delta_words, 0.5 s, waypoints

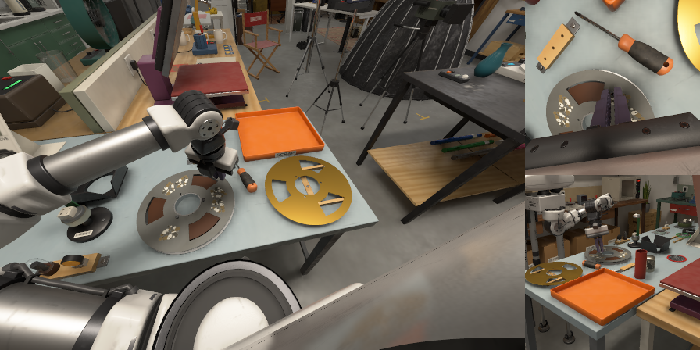R -123 380 326, -6 97 23, 95 13 -29, 8. Base. Camera 454, 0 76 65, 100 0 0

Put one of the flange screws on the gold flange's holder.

R right 193 down 10 away 33 tipnear 10 tipright 4 close 1 B500500500
